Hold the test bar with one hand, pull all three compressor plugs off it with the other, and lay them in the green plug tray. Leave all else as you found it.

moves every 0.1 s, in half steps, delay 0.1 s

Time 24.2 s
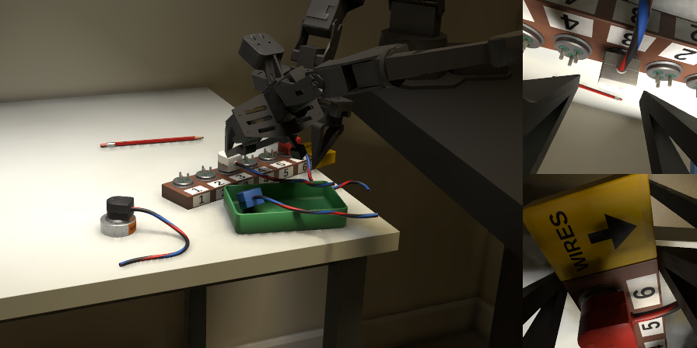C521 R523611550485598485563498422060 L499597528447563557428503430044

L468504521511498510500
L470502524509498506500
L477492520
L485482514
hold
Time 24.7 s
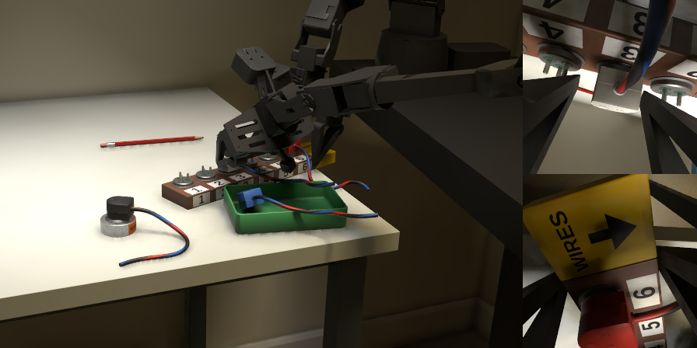C521 R523611549485598485563498422060 L495603531445560559429503430044

hold
R507512510505500497500 L492470505505500504460
R517528527512502492500 L491472504505500504460
R520532530 L493472507505500504473
L491464508504500507500
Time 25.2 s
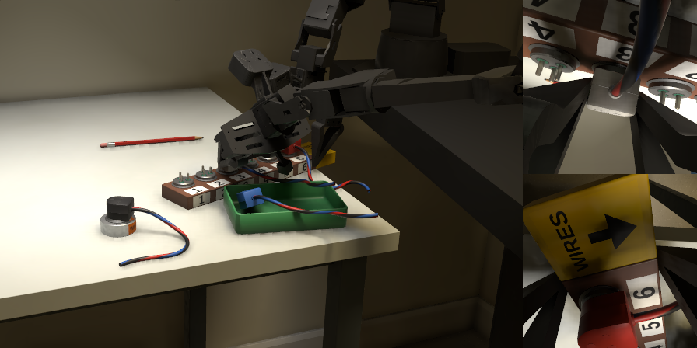C521 R524611549485598485563498423060 L494603531445560559429503430027

R518532531 L483424514503498519500
R518532531512502492500 L474382522504498531500
L469364522513500527500
L468354521529500515500
L467360515542496499500
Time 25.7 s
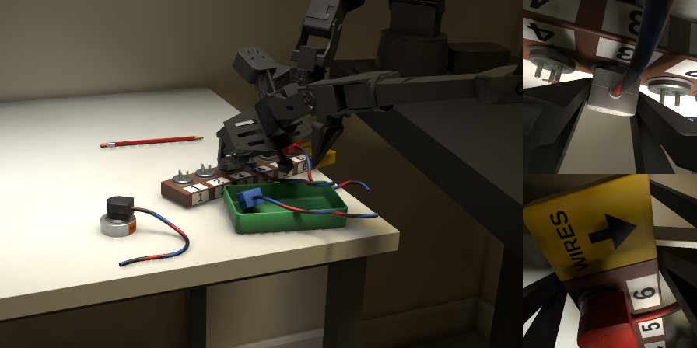C521 R523611550485598485563498422060 L494602531442559557429497430027

R520532530 L468364509548492490500
L469366511533492503500
L471368514516494521500
L473370517501494535500
L474368519494496542500
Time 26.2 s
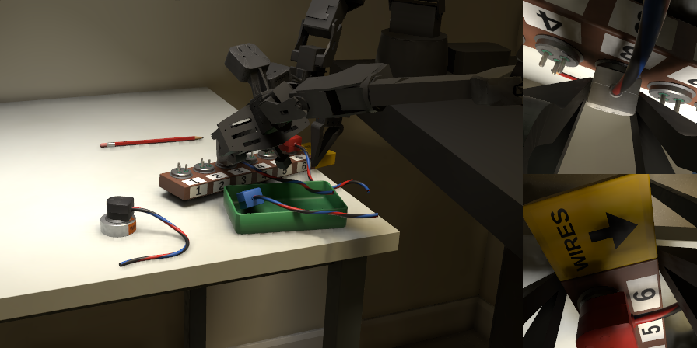C521 R523611550485598485562498422060 L494601531447558562428508431028

L472368516505498530500
L470368512524500511500
L469368508540498495500
L467370505547494488500
L468372506533494503500
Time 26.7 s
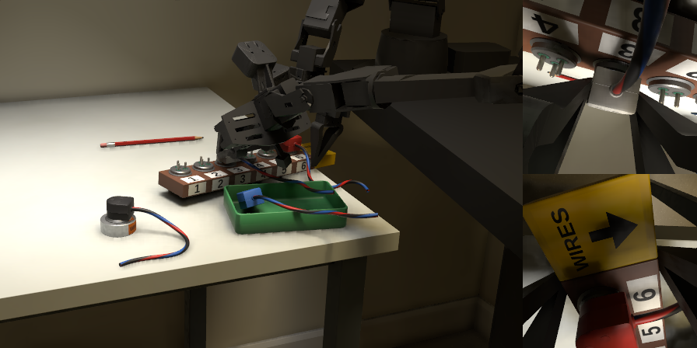C521 R523611550485598485562498421060 L494600532444557560428502431027

L470374510515492519500
L473376513499492534500
L475376516493494540500
L474374512504498528500
L472372509524500511500
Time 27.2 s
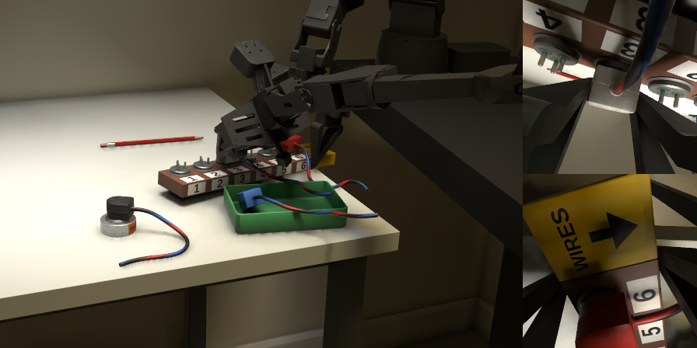C521 R523611550485598485562498421060 L494600532442557558429500430028

L470374505540498495500
L469374504545494488500
L470374505530494502500
L472376509512494518500
L474374515499494534500
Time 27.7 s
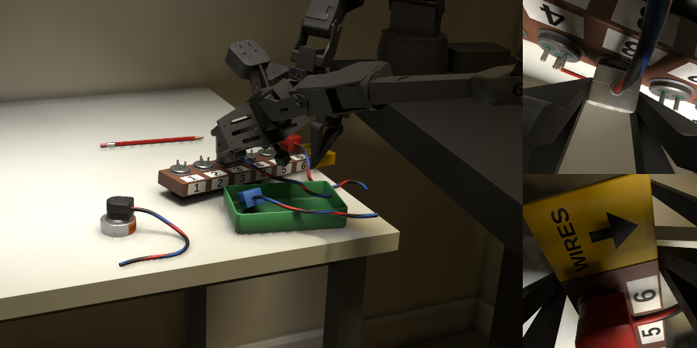C521 R523611550485598485562498421060 L494599532447557563428509431028

L475374516491496542500
L474370515505498530500
L470370510523500514500
L468370506538498497500
L469372504546494489500
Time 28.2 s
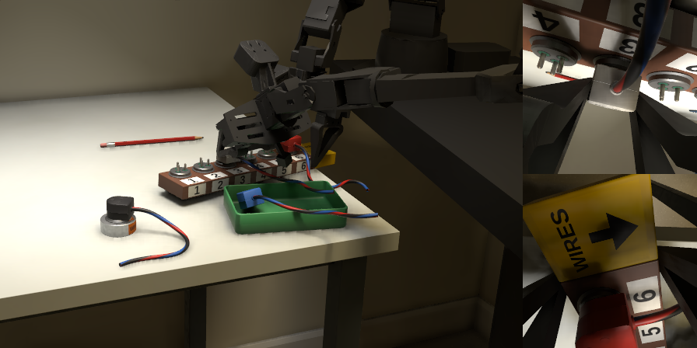C521 R523612550485598486562498421060 L494600532442557558428498431027

L471372507531494504500
L472374511513494520500
L474376515499494534500
L477376515491496542500
L475372514505498530500
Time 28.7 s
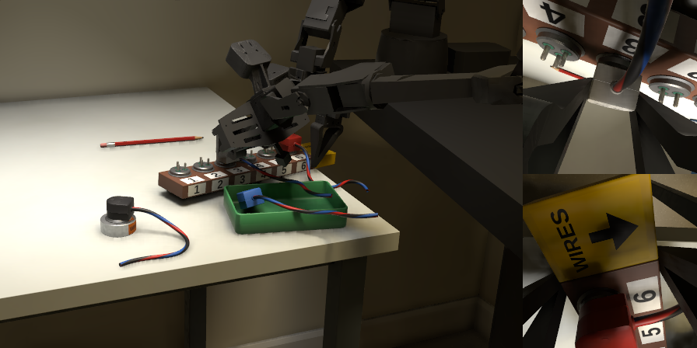C521 R523612550485598486562498421060 L494599532445557561429506430028

L472372509523500514500
L469374504540498495500
L469372501548494486500
L471374502541492490500
hold
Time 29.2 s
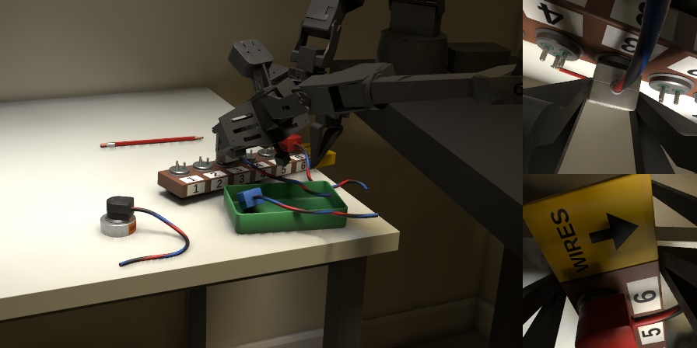C521 R523612550485598486561498421060 L493599532446556563428508431027

hold
hold
L472374509512492518500
L472372511502494529500
L474370515491494542500
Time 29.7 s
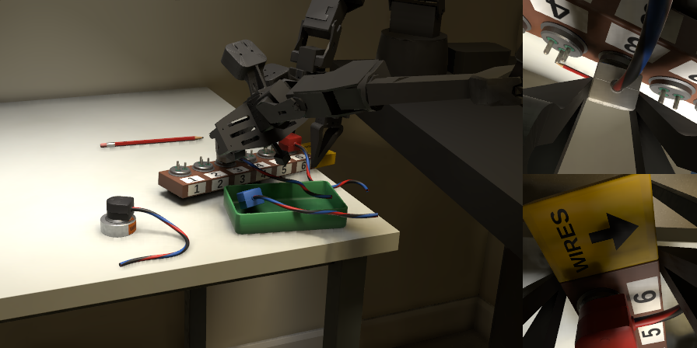C521 R523612550485598486562498421060 L493599532448556565429513431028

L476368518489498545500
L472366516505498533500
L469364511523500514500
L468364506538498497500
L467364505547494488500
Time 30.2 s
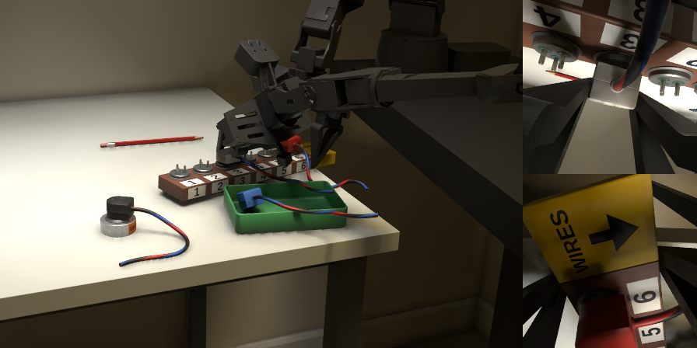C521 R523612550486598486562498421060 L494599532442557558428498430027

L469366504542494492500
hold
L468370506528492506500
hold
hold
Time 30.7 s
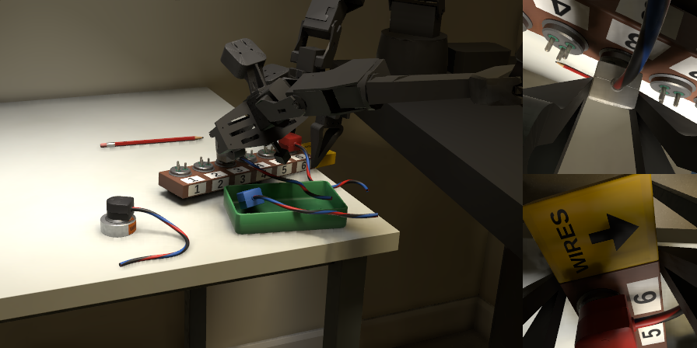C521 R523612550486598486562498422060 L494599532449556565428514432028

L470370510511492521500
L471370514502494532500
L472370516492494543500
L475368516490496547500
L473368513505498533500
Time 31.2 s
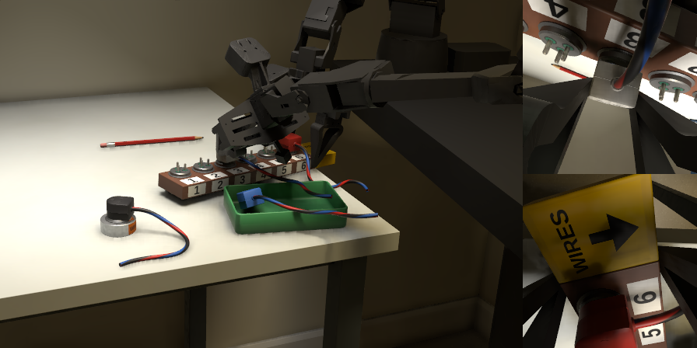C521 R523612550486598486562498421060 L494599532445557561429506430028

L471368507525500512500
L468370502539498494500
L468370499548494486500
L468370499541492490500
hold
